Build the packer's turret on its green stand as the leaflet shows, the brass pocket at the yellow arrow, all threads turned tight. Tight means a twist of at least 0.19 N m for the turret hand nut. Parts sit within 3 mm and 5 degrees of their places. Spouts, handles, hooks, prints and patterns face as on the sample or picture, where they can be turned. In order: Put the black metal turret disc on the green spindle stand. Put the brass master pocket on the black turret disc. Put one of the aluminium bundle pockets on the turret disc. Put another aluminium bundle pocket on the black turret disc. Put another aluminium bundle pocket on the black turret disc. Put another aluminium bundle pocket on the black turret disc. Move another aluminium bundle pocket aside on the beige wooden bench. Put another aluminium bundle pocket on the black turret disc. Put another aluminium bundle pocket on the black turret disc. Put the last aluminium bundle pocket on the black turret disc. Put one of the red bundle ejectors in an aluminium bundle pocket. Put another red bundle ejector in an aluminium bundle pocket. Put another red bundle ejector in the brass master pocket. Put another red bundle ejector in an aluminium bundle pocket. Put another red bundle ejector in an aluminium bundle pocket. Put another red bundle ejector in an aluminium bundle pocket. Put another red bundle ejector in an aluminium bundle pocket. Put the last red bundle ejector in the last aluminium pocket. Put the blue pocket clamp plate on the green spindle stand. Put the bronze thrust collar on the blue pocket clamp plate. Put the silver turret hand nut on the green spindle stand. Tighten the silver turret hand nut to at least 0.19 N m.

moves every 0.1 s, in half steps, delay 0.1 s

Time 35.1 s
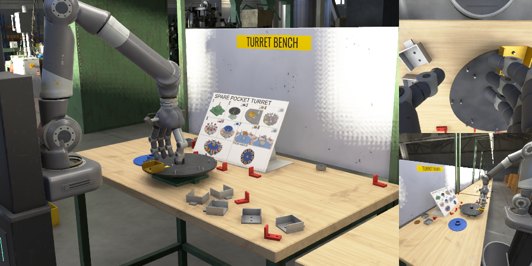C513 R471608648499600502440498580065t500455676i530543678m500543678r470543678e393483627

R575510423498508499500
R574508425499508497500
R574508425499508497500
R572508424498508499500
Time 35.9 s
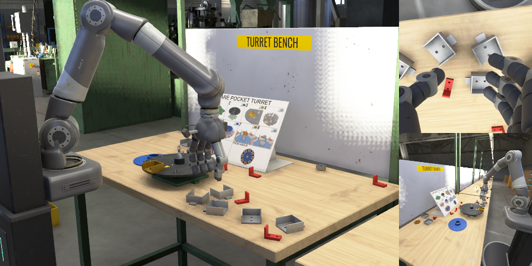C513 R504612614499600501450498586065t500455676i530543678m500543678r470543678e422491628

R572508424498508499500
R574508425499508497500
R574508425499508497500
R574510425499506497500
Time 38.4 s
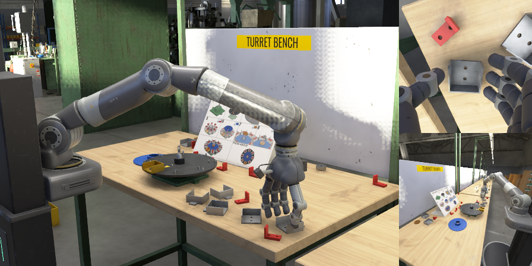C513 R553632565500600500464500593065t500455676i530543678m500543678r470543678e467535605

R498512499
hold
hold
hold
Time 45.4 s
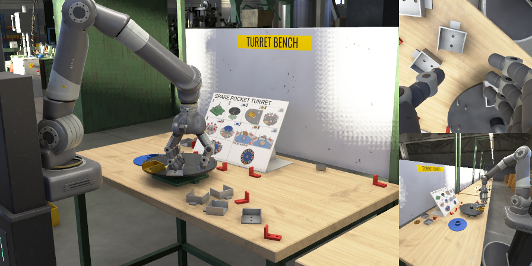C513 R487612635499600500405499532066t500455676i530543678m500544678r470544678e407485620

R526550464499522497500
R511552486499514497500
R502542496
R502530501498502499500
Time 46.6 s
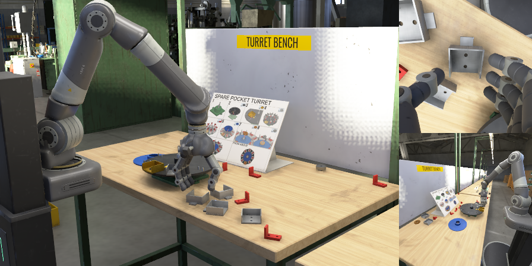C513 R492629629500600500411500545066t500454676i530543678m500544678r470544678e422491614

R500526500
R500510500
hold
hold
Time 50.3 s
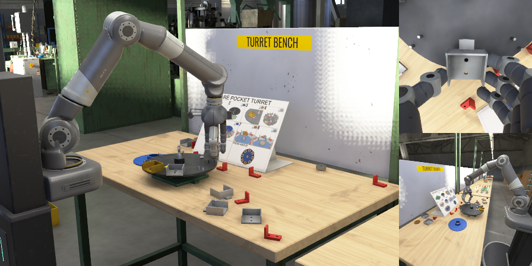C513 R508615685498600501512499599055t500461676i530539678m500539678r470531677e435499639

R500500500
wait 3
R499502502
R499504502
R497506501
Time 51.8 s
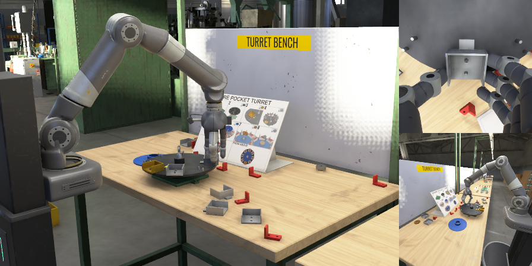C513 R508620685498600501511499599055t500461676i530539678m500539678r470531677e437501640

hold
R500500500t500506499i500495499m500495499
R500498500t500501500i500499500m500499500
Rt500499500i500501500m500501500r500501500
R500494500t500497500i500503500m500503500r500503500
R500484500t500496500i500504500m500504500r500505500
R501470498t500495500i500504500m500505500r500509501
R502454492499502502500i500502500m500502500r500508501
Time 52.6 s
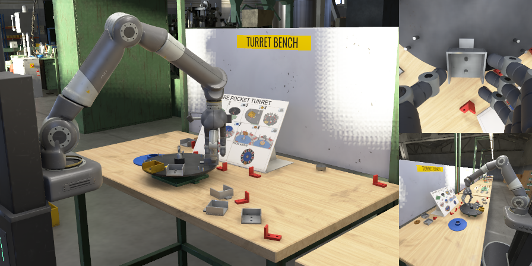C513 R508617685499600501511499599062t500457676i530542678m500543678r470535677e436500639

R504446478499506502500m500499500r500506501
R511458445500516500500m500499500r500504500
R517480415500526500500r500502500
R520498403500534500500
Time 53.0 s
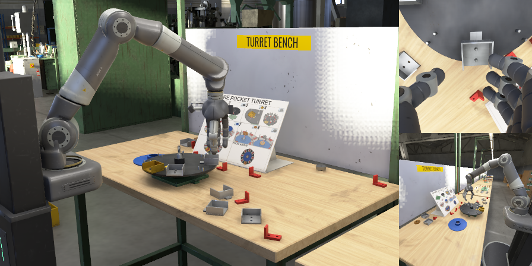C513 R510608677499600501520499598066t500455676i530543678m500544678r470543678e432497637

R519508405500536500500
R518508411500536500500
R516508417500536500500
R517510419498538499500
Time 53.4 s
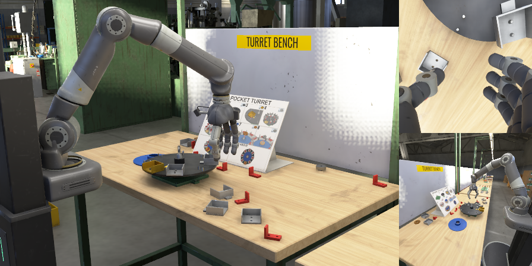C513 R514609657499600502545499589066t500454676i530543678m500544678r470543678e430495631

R517510424498538499500
R515510427499536502500
R516508426499536502500
R516508426498536499500e509504478
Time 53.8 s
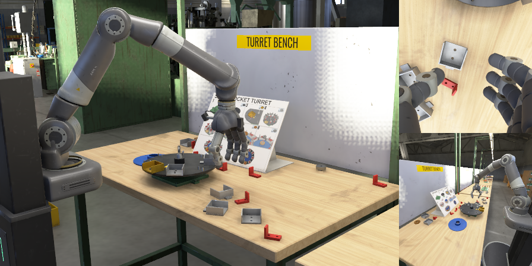C513 R518611640499600502569500572066t500454676i530543678m500544678r470543678e431496627

R515508427498536499500
R512508428498536499500
R514508429498536499500
R515508427500536500500
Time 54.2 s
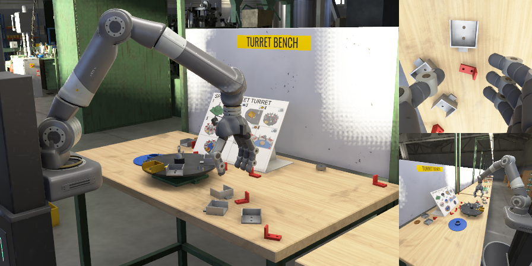C513 R521613624500600501586500551066t500454676i530543678m500544678r470543678e434497623

R516508426500536500500
R515510423498536499500
R515510423498536499500
R518508417498536499500
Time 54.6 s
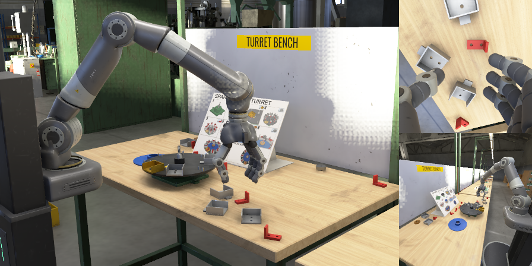C513 R524615607500600501597500525066t500454676i530543678m500544678r470543678e437499619

R518510413500536500500
R517514415500534500500
R517520419498530499500
R513528435498524499500
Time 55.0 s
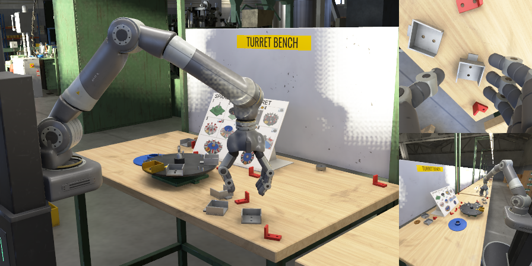C513 R528618588500600501600500498066t500454676i530543678m500544678r470543678e443504614

R510532452498518499500
R506532474500510500500
R503526490500504500500
R499514497
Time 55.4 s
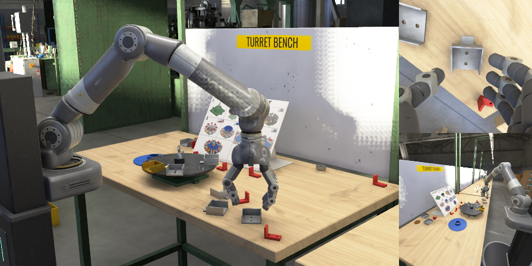C513 R530624580499600501599501487066t500454676i530543678m500544678r470543678e448509610

R498504499
hold
hold
R502524501
R501544503
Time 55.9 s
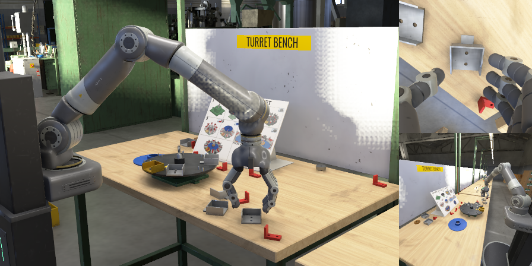C513 R530625579500600500599500486066t500454676i530543678m500544678r470543678e449510610

R501544503
R500526500
R498510499
R500502500
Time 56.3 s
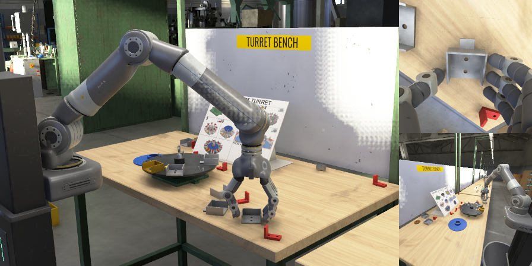C513 R530634579499600500599501486066t500454676i530543678m500544678r470543678e452513609

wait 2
Rt500504500i500496500m500496500r500496500
Rt500512500i500488500m500488500r500488500
Rt500512500i500488500m500488500
Rt500501500i500499500m500500499r500501500
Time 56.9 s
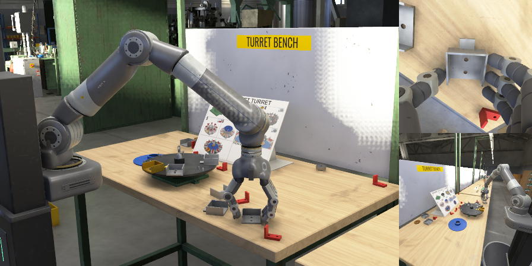C513 R530634579500600500599500487058t500458676i530539678m500540678r470539678e452513609

Rt500505499i500499499m500499499r500503500
Rt500510497i500496498m500496498r500501499
R500498500t500511497i500494498m500494499r500497499
R500486500t500512497i500492498m500492499r500495499
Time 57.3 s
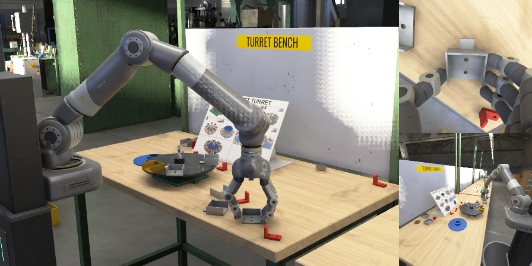C513 R530634579500600500599501487056t500460676i530539678m500539678r470536678e452513609

R499472502t500511498m500491499
R497456507i500491499
R491444518500496500500
R481446544500490500500
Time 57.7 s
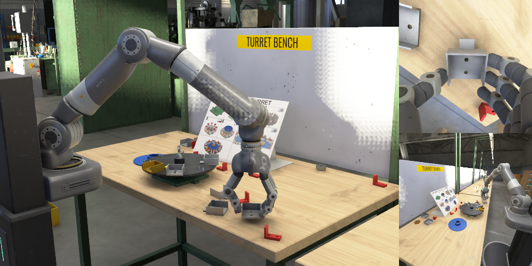C513 R530628580500600500599500487055t500461675i530539678m500540678r470532677e450511610

R471454570500484500500
R464466587500478500500
R462474593500476500500
R461478594502474501500
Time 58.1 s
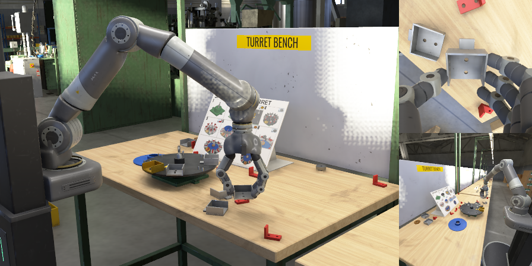C513 R525618594501600500600499498055t500461675i530539678m500539678r470532677e440502616

R461478594502472501500
R461480594502470501500
R462480593499470502500
R461480594499470502500
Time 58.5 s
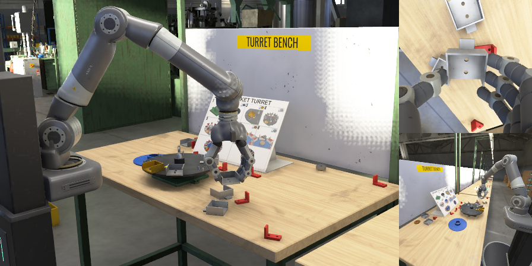C513 R516614614501600501598499519055t500461675i530539678m500539678r470532677e430495622

R461480594502470501500
R461478594502470501500
R462478593502470501500
R461480594502474501500
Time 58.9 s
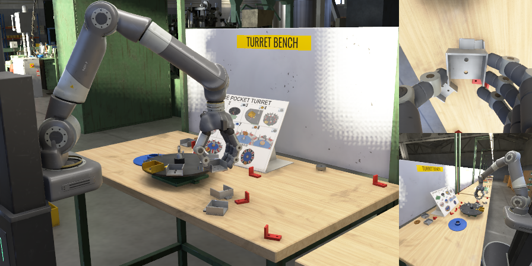C513 R507609635501600500591499542055t500461675i530539678m500539678r470532677e422490627

R462482593502476501500
R465494585501478503500
R471510575501482503500
R481530549502490501500
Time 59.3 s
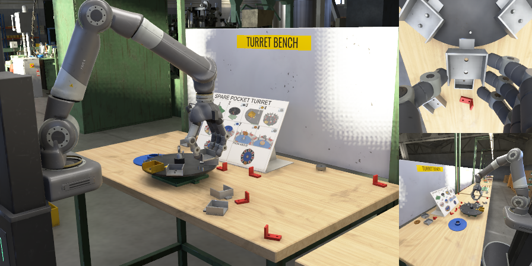C513 R499606655500600501581499558055t500461675i530539678m500539678r470532677e416488631

R490542524
R497538507
R500528500500498500500
R499514497
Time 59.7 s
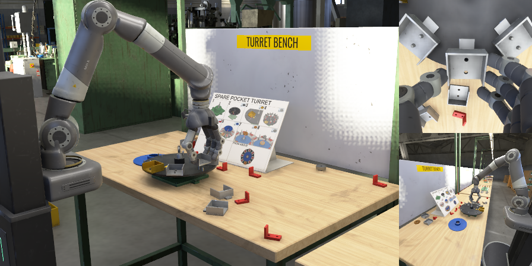C513 R496614662500600501579499562055t500461675i530539678m500539678r470532677e419490633

hold
hold
hold
hold
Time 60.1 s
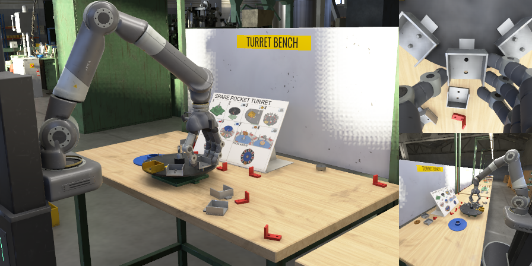C513 R496616662500600501578499563055t500461675i530539678m500539678r470532677e420490634

R499500502500502500500
R499500502499502497500
R500504500
R500508500
R500510500
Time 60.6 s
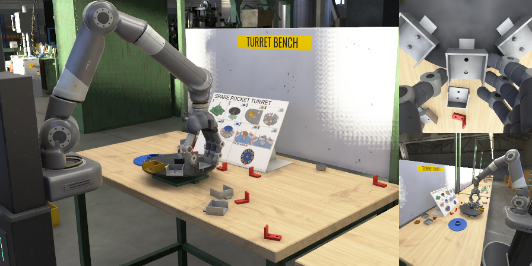C513 R496616662501600501579499562055t500461675i530539678m500539678r470532677e419490634

R500510500
R500510500
R500512500
R500510500
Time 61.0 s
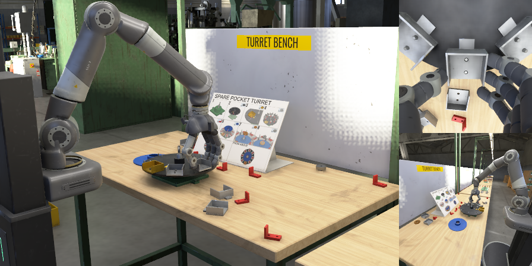C513 R496618662501600501579499562055t500461675i530539678m500539678r470532677e421491634

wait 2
Rt500509499i500493499m500493499
R500498500t500504499i500497499m500497499
Rt500499500i500501500m500501500r500501500
R500496500t500498500i500502500m500502500r500502500
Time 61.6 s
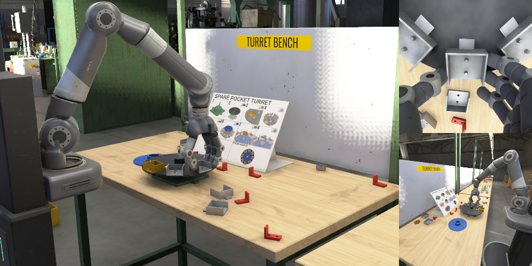C513 R496619662501600501579499562056t500461676i530539678m500540678r470532677e421491634

R500486500t500497500i500503500m500503500r500504500
R500474500t500496500i500504500m500504500r500505500
R501460498t500496500r500508501
R507452490i500502500m500501500r500507501
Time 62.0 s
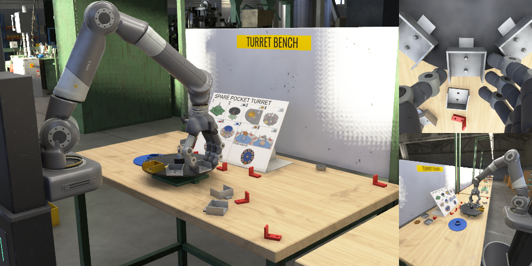C513 R496616662501600501578499562062t500458676i530542678m500543678r470535677e420490634

R522466464499502502500t500498500r500506501
R538492436499506502500
R549510422499508502500
R547518421499508502500e538516476
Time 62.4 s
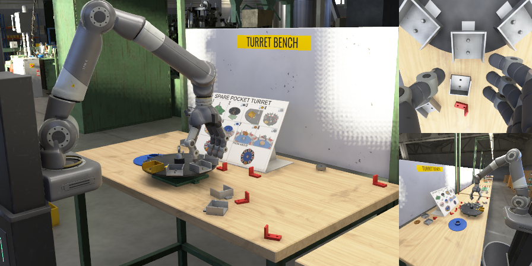C513 R501610655501600500580499560066t500455676i530544678m500544678r470543678e419490632

R538530436500508500500
R527546453500506500500
R515552474498504499500
R507548490498504499500
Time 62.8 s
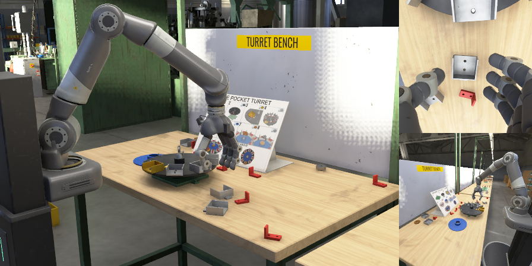C513 R509617641499600501583500556066t500455676i530544678m500544678r470543678e428494628

R501536498
R498524499
R500512500
hold
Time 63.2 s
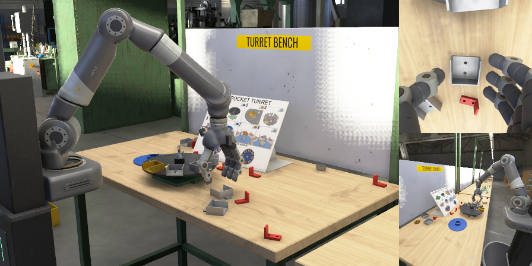C513 R510625639499600500584501554066t500455676i530544678m500544678r470543678e432496628

hold
hold
R500524500
R500546500
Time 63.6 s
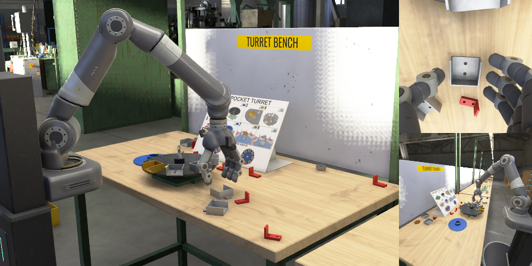C513 R510626639500600500584500554066t500455676i530544678m500544678r470543678e432496628

R500544500
R500524500
R497510501
hold
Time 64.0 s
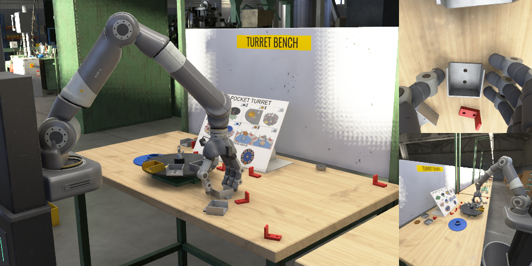C513 R510634639500600500584500554066t500455676i530544678m500544678r470543678e437499628

R500500500
hold
Rt500504500i500496500m500496500r500496500
Rt500512500i500488500m500488500r500488500
Ri500488500m500488500r500488500
Rt500501500i500500499m500501500r500500499
